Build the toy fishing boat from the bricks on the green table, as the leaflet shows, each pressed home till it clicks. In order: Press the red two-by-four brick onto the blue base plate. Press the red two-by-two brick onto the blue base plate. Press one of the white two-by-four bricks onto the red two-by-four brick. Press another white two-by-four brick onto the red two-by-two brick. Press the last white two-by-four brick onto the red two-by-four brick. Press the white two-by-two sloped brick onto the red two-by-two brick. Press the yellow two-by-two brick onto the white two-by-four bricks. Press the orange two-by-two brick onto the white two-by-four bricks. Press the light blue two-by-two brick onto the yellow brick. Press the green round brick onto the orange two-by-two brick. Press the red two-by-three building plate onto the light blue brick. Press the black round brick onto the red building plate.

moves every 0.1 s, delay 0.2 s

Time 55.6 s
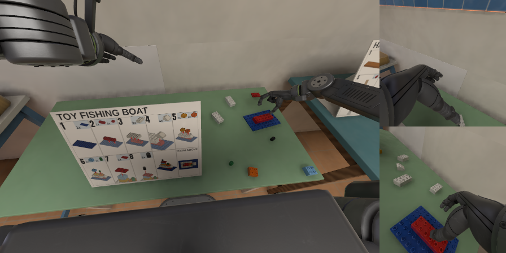C556 R589620353477596485447501585052t513507604i520571605m506571605r492534553l482533547e622556271 L458548333545567558579499439081t513510603i518411604m503411605r489410602l476412586e391512258

R457493506506477494500l500500501
R457494506507476494500l500500501
R457495505507476495500l500500501e484495525
R457496505508476495500e483494525
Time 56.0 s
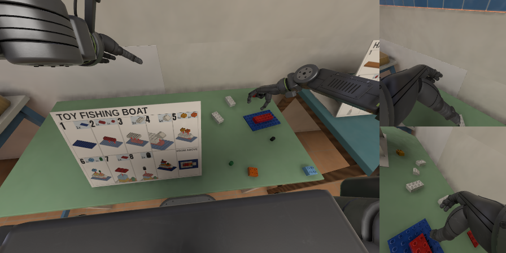C556 R576616355488598486428501569052t513507604i520571605m506571605r492534555l482533549e619554278 L458548333545567558579499439081t513510603i518411604m503411605r489410602l476412586e391512258

R457497505508477496500
R457498505508477496500
R458498505508477497500
R458499505509477497500
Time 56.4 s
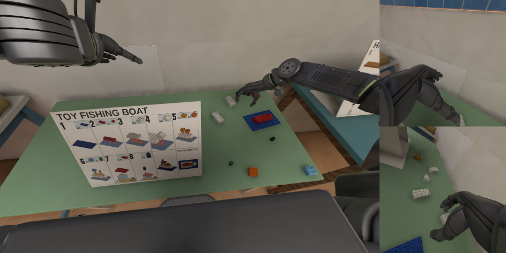C556 R563615357497600492412501548052t513507604i520571605m506571605r492534555l482533550e614553286 L458549333545567558579499439081t513510603i518411604m503411605r489410602l476412586e391512258

R458500505509477498500
R457500505509476499500e477500523
R458500505509476499500
R458501505509477500500
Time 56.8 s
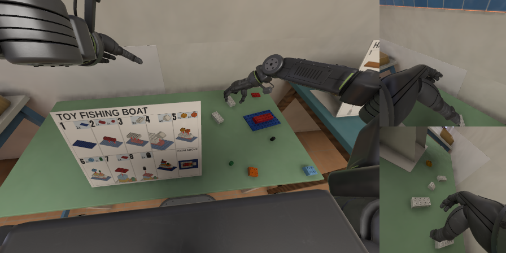C556 R549614359502600502402501522052t513507604i520571605m506571605r492534555l482533550e606553295 L458548333545567558579499439081t513510603i518411604m503411605r489410602l476412586e391512258

R458502505509477500500
R458502505509477501500
R459502505509477501500
R459503505509477502500
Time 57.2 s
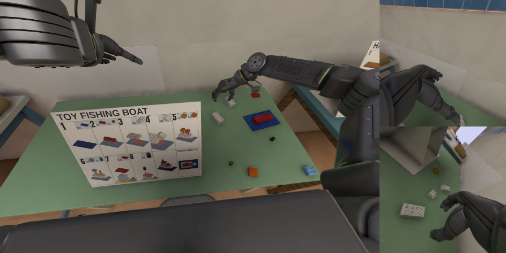C556 R535615362500599512400501496052t513507604i520571605m506571605r492534555l482533550e598555302 L458549333545567558579499439081t513510603i518411604m503411605r489410602l476412586e391512258

R459504504509476503500e470508519
R459504505509476503500
R460505505509477503500
R460505506509477504500
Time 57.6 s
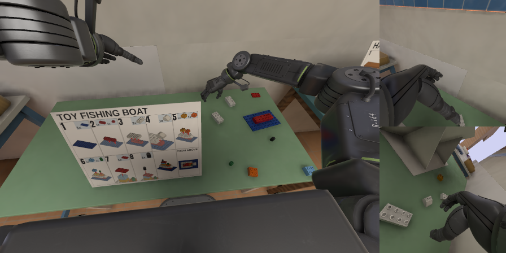C556 R522615364494598520404500471052t513507604i520571605m506571605r492534555l482533550e588557307 L458548333545567558579499439081t513510603i518411604m503411605r489410602l476412586e391512258

R460506505509477505500
R461507505508477505500
R466507504507480505500
R474506503505484504500
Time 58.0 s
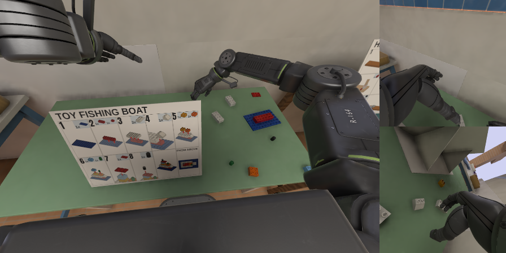C556 R511616366485595526413500450052t513507604i520571605m506571605r492534555l482533550e580560311 L458548333545567559579499439081t513510603i518411604m503411605r489410602l476412586e391512258

R483504502
R491503500502495502500e489500503
Re495498502
hold
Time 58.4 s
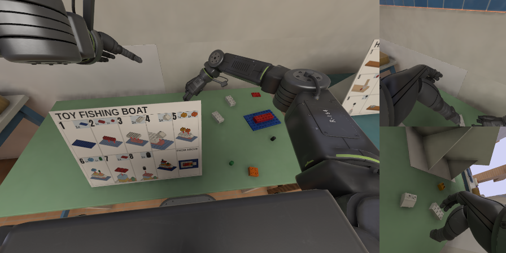C556 R502617367476593528424500435052t513507604i520571605m506571605r492534555l482533550e571564314 L458548333545567558579499439081t513510603i518411604m503411605r489410602l476412586e391512258

hold
R501500500
hold
R499500499
R488501498
R475502496
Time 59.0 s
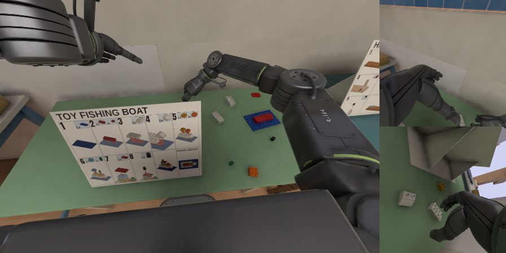C556 R501618367475592528425500433052t513507604i520571605m506571605r492534555l482533550e570564314 L458548333545567558579499439081t513510603i518411604m503411605r489410602l476412586e391512258

R461505494
R453507493
R456511493
R465513494
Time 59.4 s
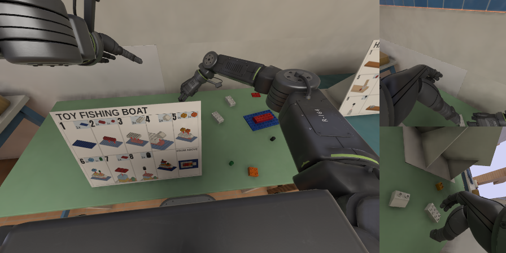C556 R493619366475593528425500433052t513507604i520571605m506571605r492534555l482533550e563565315 L458548333545567558579499439081t513510603i518411604m503411605r489410602l476412586e391512258

R479511496
hold
hold
hold
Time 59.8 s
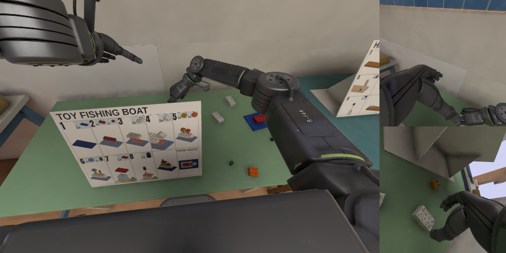C556 R483622365475593528425500433052t513507604i520571605m506571605r492534555l482533550e557567316 L458548333545567558579499439081t513510603i518411604m503411605r489410602l476412586e391512258

R500501499
hold
R500502499t500504500i500496500m500497500
R501507499i500498500m500499500e497499501
R501514499500499499500t501513499i499494500m500494499r500500499l500500498
R501523499t500502500i500499500m500499500r499500500l501500500
